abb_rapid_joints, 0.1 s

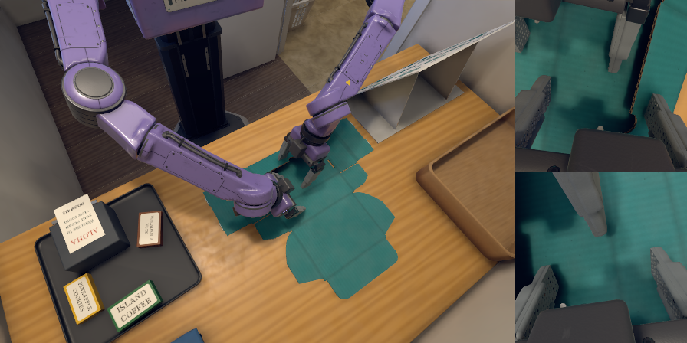R joints 77 15 75 57 -38 -58 -55, 580 20 21, -4 59 -80, 100 8 0, 93. L joints 82 33 78 92 -77 -67 -7, 530 60 50, 13 -27 -96, -99 -10 -10, 94. Torso joints 766. Base. Camera 748 -216 713, -35 25 -90, 46 89 7
T_ROB_R: MoveAbsJ [77.1,15.2,75.2,56.8,-38.0,-58.2,-55.4], vmax, fine, tool0;
T_ROB_R: g_MoveTo 92.9;
T_ROB_L: MoveAbsJ [82.2,33.2,78.2,91.9,-77.0,-67.2,-7.0], vmax, fine, tool0;
T_ROB_L: g_MoveTo 94.0;
Set_torso [766.4];
Set_base [0.0,0.0,0.0];

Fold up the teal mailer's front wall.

T_ROB_R: MoveAbsJ [75.9,14.0,75.1,54.8,-38.0,-58.5,-56.4], vmax, fine, tool0;
T_ROB_R: g_MoveTo 94.0;
T_ROB_L: MoveAbsJ [80.4,32.5,77.8,90.3,-81.2,-64.7,-7.3], vmax, fine, tool0;
Set_torso [765.3];
Set_base [0.1,0.0,0.0];
